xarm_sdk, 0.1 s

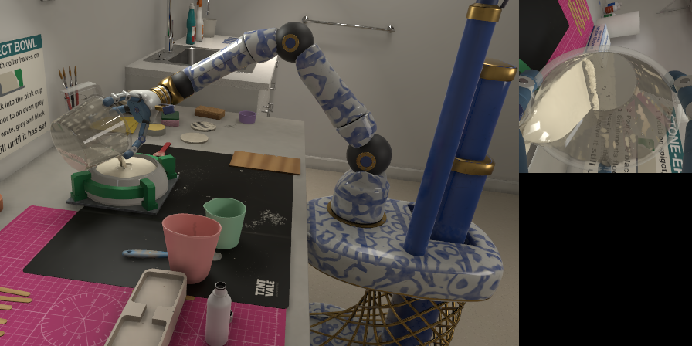R 694 106 189, 49 83 -25, 63 -14 77, 142, tips 0 -80 146, 66 37 147, -76 42 143. Base. Camera 294 1059 549, 3 -91 -41, -99 -8 10
arm.set_servo_cartesian([693.8, 106.3, 189.4, 108.3, -36.3, 138.5])
arm.set_gripper_position(850)
arm.move_thumb(0.0, -80.3, 146.1)
arm.move_index(66.2, 37.2, 146.9)
arm.move_middle(-75.8, 42.4, 142.8)
base.move(0.0, 0.0, 0.0)

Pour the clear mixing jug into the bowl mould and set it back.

arm.set_servo_cartesian([691.4, 103.9, 190.6, 105.8, -36.8, 140.0])
arm.set_gripper_position(786)
arm.move_thumb(-3.0, -44.5, 151.0)
arm.move_index(25.2, 12.1, 149.9)
arm.move_middle(-32.2, 19.9, 149.7)
base.move(-0.1, -0.1, 0.0)
